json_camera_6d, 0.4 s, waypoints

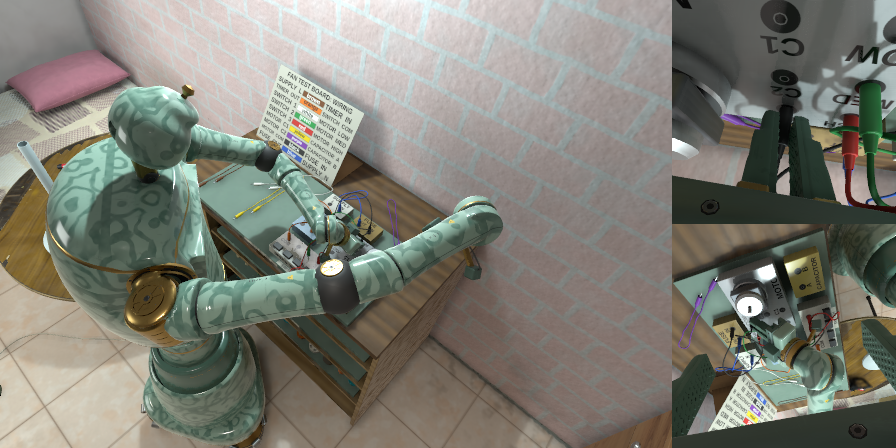R 191 67 962, -33 35 88, -73 49 -47, 110. L 73 61 1348, 48 22 85, -58 -65 50, 10. Base. Camera 1948, 7 -63 -77
{"right": {"position": [0.191, 0.067, 0.962], "rotation": [0.594, 0.799, -0.093, -0.732, 0.488, -0.475], "gripper": 0.110}, "left": {"position": [0.073, 0.061, 1.348], "rotation": [-0.658, 0.730, 0.186, -0.578, -0.647, 0.497], "gripper": 0.010}, "base": [0.000, 0.000, 0.000]}

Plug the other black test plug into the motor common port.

{"right": {"position": [0.191, 0.068, 0.962], "rotation": [0.594, 0.799, -0.093, -0.732, 0.488, -0.475], "gripper": 0.110}, "left": {"position": [0.073, 0.062, 1.349], "rotation": [-0.667, 0.723, 0.182, -0.571, -0.652, 0.499], "gripper": 0.024}, "base": [0.000, 0.000, 0.000]}
